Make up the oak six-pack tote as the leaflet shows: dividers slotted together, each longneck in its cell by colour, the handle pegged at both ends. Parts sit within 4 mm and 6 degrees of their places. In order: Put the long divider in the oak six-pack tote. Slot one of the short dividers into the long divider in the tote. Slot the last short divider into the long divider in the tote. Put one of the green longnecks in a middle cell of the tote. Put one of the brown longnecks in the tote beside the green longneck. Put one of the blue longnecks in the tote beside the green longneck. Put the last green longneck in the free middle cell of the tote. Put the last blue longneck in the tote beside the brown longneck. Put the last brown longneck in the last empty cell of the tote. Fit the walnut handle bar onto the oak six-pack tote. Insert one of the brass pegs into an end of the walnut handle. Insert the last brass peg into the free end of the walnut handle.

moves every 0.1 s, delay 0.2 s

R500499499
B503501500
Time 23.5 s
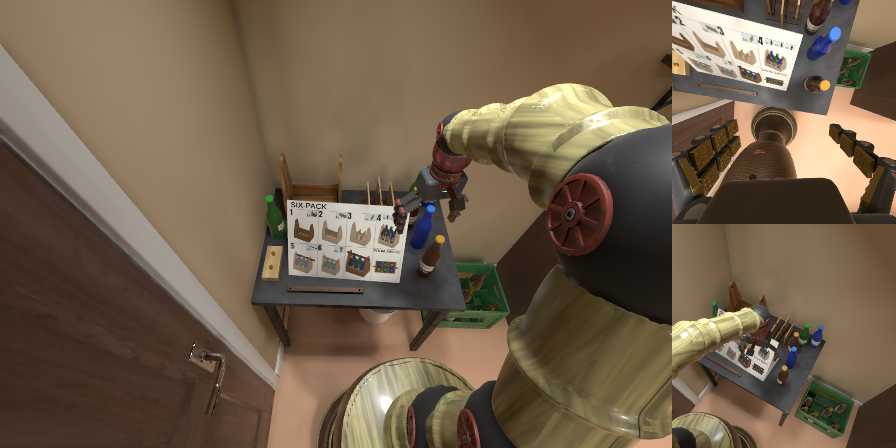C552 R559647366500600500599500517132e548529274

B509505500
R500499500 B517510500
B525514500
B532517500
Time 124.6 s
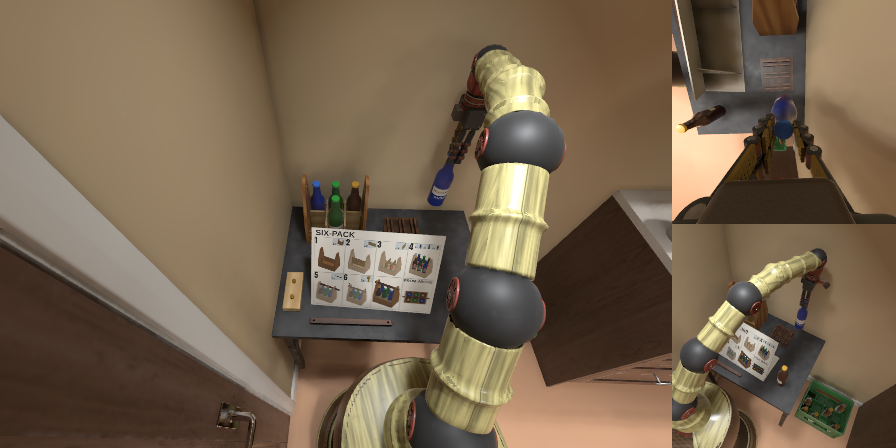C552 R594646436500600500503500600029e567564334

R455464493
R455464493
R455464492
R455465492
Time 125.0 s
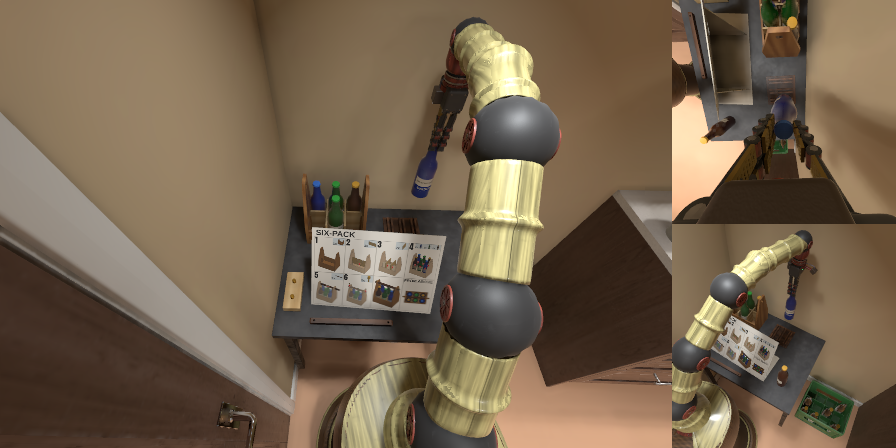C552 R575632433499600500503500600029e558556329

R454466492
R452470491
R449474491
R448479491
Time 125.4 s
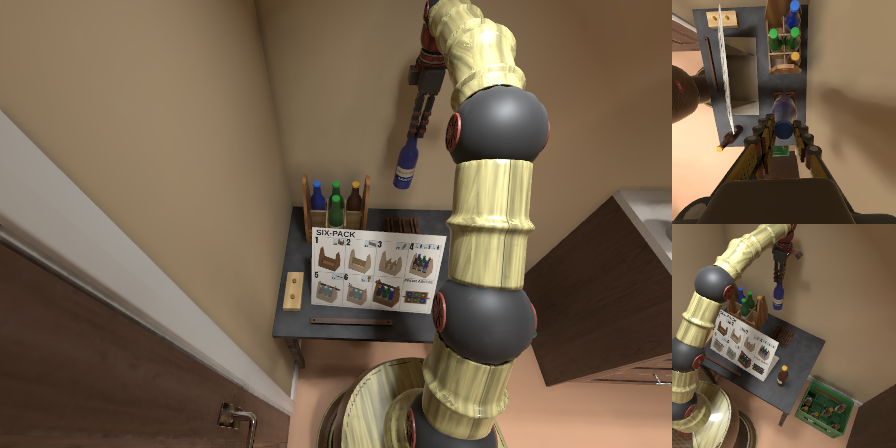C552 R556618431499600500503500600029e550551325

R448485490500500500500
R452496491
R458507492
R471523494
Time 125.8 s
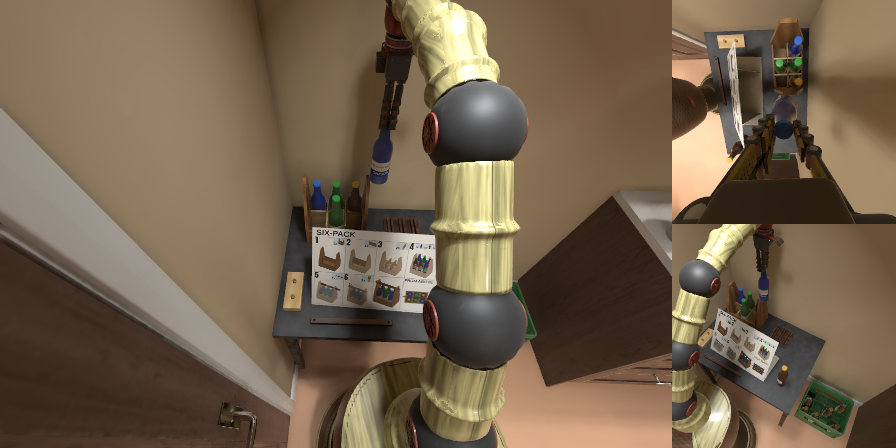C552 R534610427500600500503500600029e541548322

R484536495
R495546497
R501550498
R502552498
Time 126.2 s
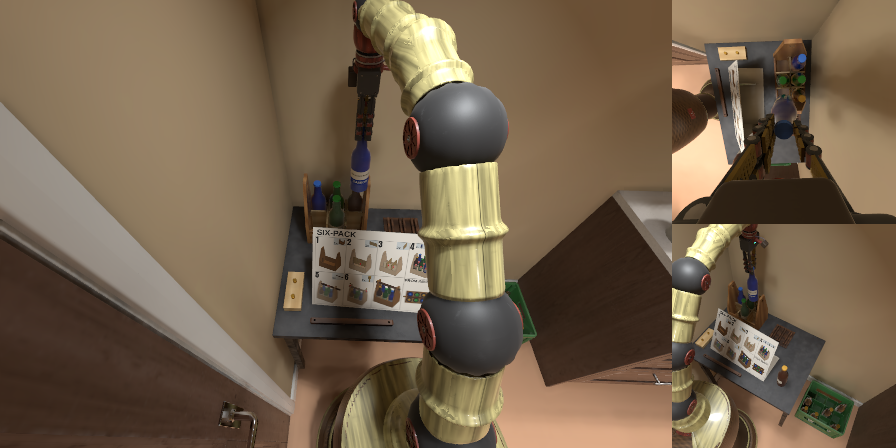C552 R520620426500600501503499600029e536548320

R502551498
R501546498
R502538498
R502526498
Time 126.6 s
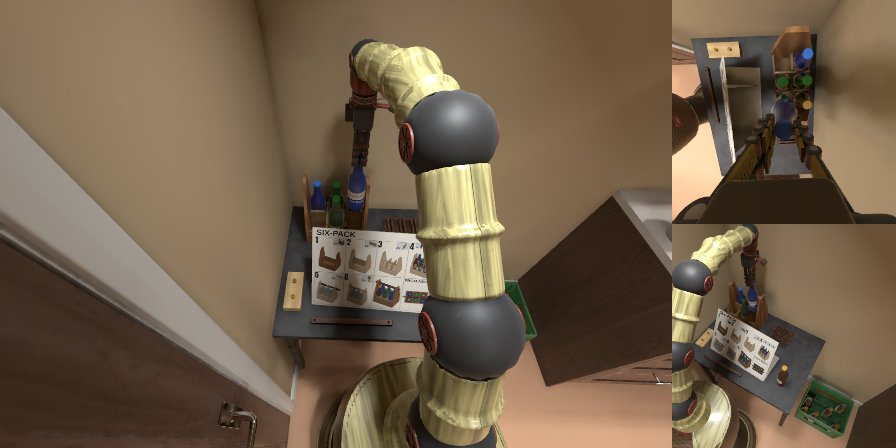C552 R520644425499600501503499600029e535551322

R502514498
R501505498
R501501499
hold
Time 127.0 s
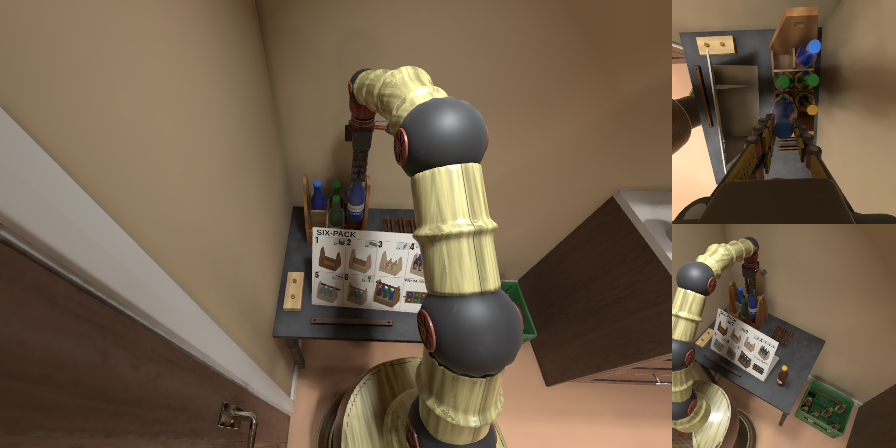C552 R520657425500600500503500600028e535555325

hold
hold
hold
hold
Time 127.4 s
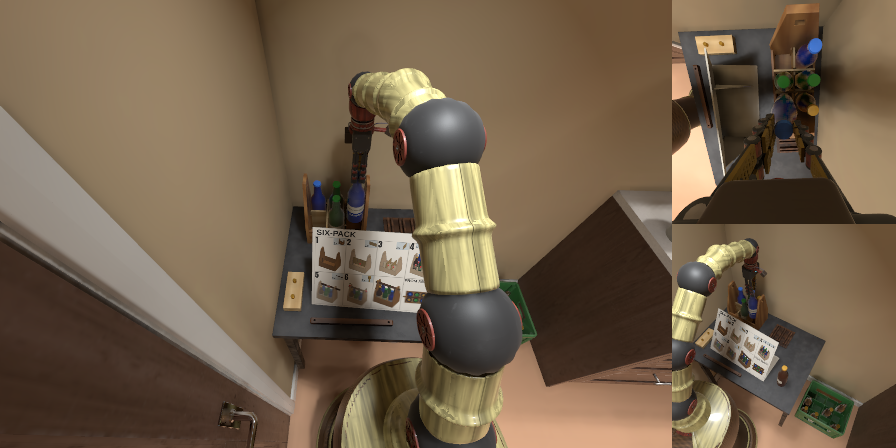C552 R520659425500600500503500600028e535555326

hold
R502496499
R503496499
R503497499
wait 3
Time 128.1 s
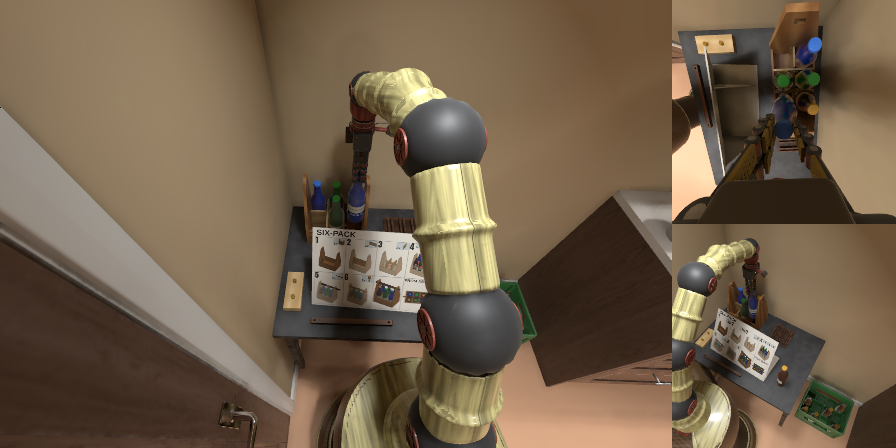C552 R520659425500600500503500600028e535555326

R501502499
R500508499501500500500
R500513499
R501515499
R501525498
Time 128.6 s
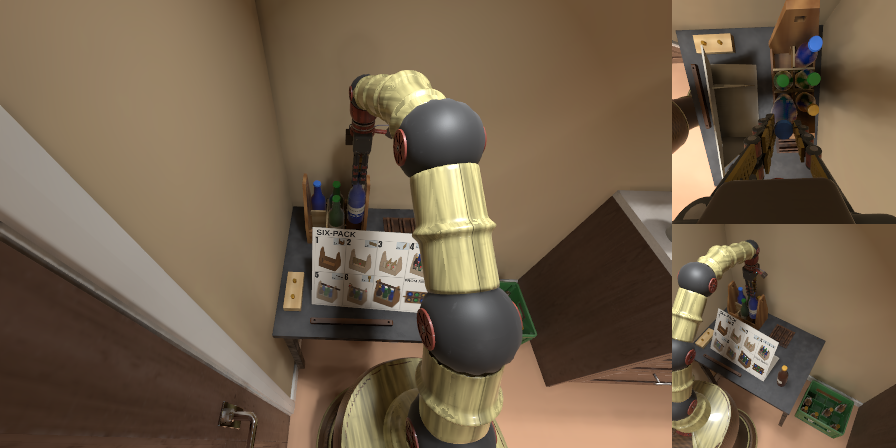C552 R520661426500600501503499600029e535556326

R501535498
R501539498
R501537499
R501529499
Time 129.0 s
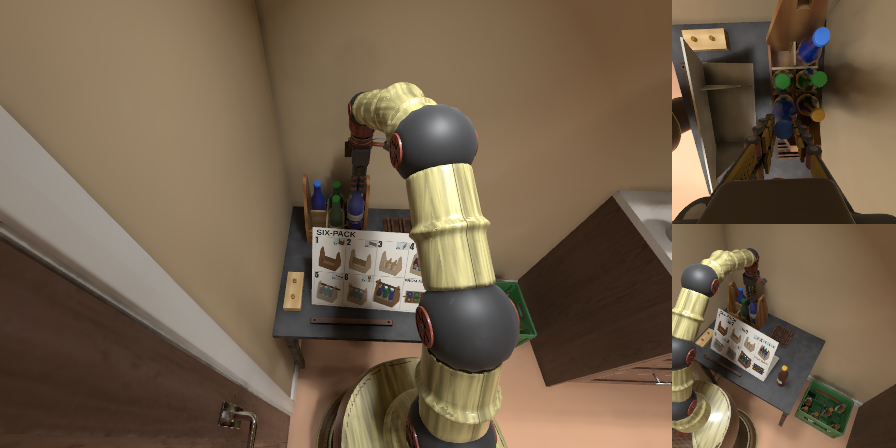C552 R520673426500600501503499600029e534560329

R501520498500500500517
R501509498
hold
hold
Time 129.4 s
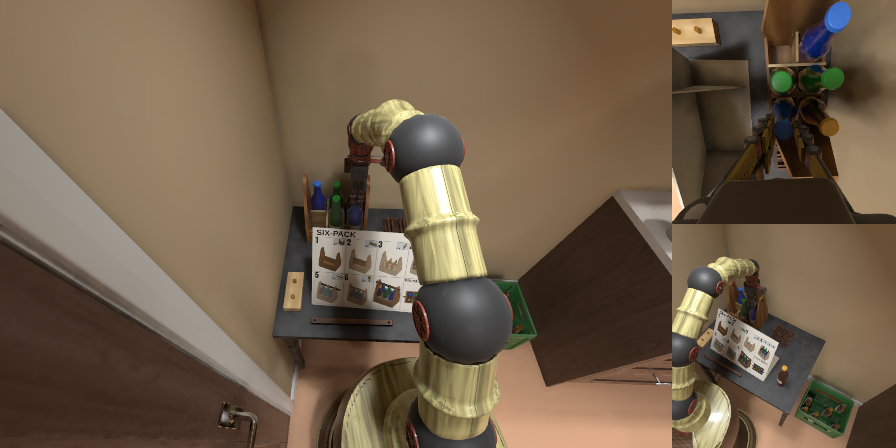C552 R520688425500600501503499600028e534566333

hold
hold
hold
hold
